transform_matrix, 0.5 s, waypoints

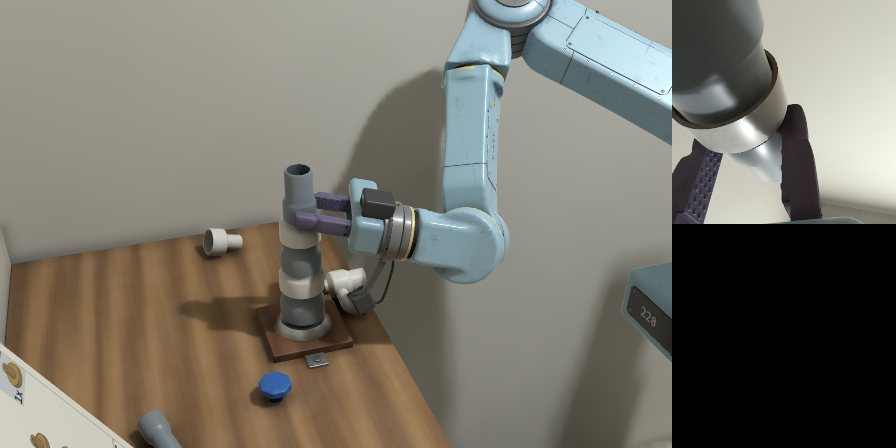R 637 -114 177, 95 -25 21, 26 97 -1, 37. Base. Camera 825 607 625, -25 -81 -52, -95 30 0
matrix: 0.198 0.256 0.946 0.637 -0.066 0.967 -0.248 -0.114 -0.978 -0.013 0.208 0.177; gripper: 0.037
base: 0.000 0.000 0.000

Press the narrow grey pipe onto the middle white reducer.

matrix: 0.204 0.256 0.945 0.637 -0.076 0.966 -0.245 -0.114 -0.976 -0.022 0.216 0.179; gripper: 0.048
